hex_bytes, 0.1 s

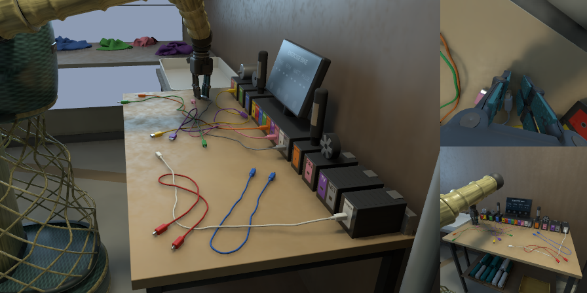R -68 503 1566, 0 100 0, 90 0 43, 23. Base. Camera 523, 1 43 90, 100 -2 0

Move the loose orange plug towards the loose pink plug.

7FF8007C7800800800CB6800800800
